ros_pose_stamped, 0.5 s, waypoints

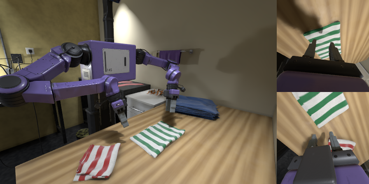R 348 -123 916, 33 16 -93, 87 -44 23, 44. L 441 156 932, 12 -25 -96, 84 -50 23, 44. Base. Camera 795 -481 1230, -68 69 -26, 71 70 1
right_pose: {position: {x: 0.3485, y: -0.1234, z: 0.9157}, orientation: {x: 0.830, y: 0.527, z: 0.184, w: 0.019}}
right_gripper: {position: 0.0436}
left_pose: {position: {x: 0.4415, y: 0.1562, z: 0.9317}, orientation: {x: 0.865, y: 0.482, z: -0.007, w: 0.138}}
left_gripper: {position: 0.0439}
base: {forward: 0.0000, left: 0.0000, turn_left: 0.000}

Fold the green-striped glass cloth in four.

right_pose: {position: {x: 0.3602, y: -0.1125, z: 0.9158}, orientation: {x: 0.961, y: 0.256, z: 0.101, w: 0.023}}
left_pose: {position: {x: 0.5006, y: 0.0518, z: 0.9349}, orientation: {x: 0.975, y: 0.222, z: -0.002, w: -0.004}}
